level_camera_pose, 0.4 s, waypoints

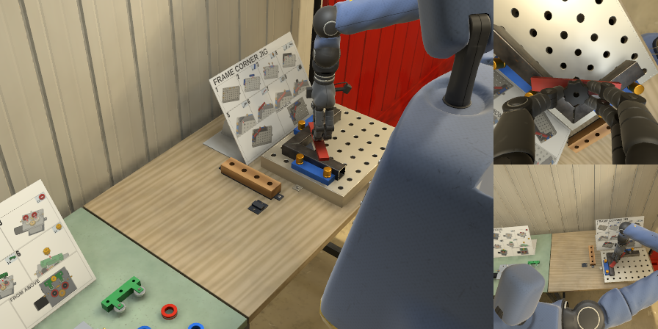R 224 1105 1551, 0 100 0, 10 0 -99, 36, tips 0 -31 176, 15 28 178, -15 27 178. Base. Camera 1238, 0 63 78, 100 0 0
R556776638500600500510500401036t500500500i500500500m500500500 B500500500

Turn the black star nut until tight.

R556776638500600500461500408022t500519494i500487496m500487496
